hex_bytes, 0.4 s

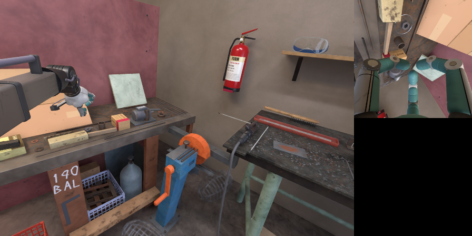R -408 312 739, -12 72 68, -34 -68 66, 15, tips 0 -16 133, 13 8 133, -13 8 133. Camera 1154, 4 40 91, 100 -9 0

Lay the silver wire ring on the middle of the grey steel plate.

8097F386086D820807E5B800800800800800800800800800
